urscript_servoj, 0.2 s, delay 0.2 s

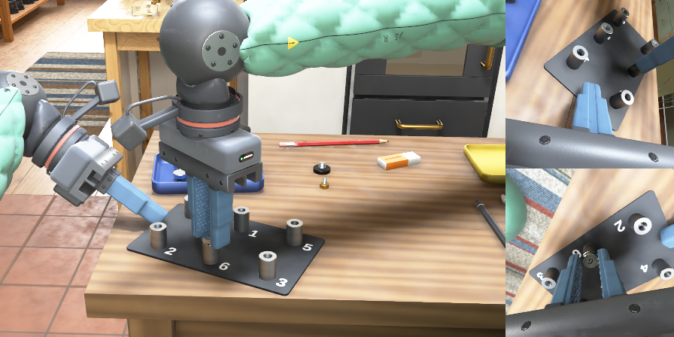R joints 93 43 -93 113 -89 88 160, 700 -129 862, 0 -1 -100, 100 -1 0, 21. L joints 69 10 -63 65 116 -102 -65, 804 -128 838, -66 -48 -58, -71 64 28, 0. Torso joints 514. Camera 234 258 1227, 65 -62 -43, -69 -73 1
servoj([1.6174, 0.7552, -1.6196, 1.9710, -1.5494, 1.5424, 2.7905]) # right
rq_move(206) # right
servoj([1.1984, 0.1805, -1.0949, 1.1382, 2.0265, -1.7776, -1.1391]) # left
rq_move(255) # left
set_torso([0.514])

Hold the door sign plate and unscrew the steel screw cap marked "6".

servoj([1.6153, 0.7544, -1.6153, 1.9682, -1.5476, 1.5492, 2.6438]) # right
rq_move(254) # right
servoj([1.1975, 0.1808, -1.0992, 1.1402, 2.0214, -1.7772, -1.1378]) # left
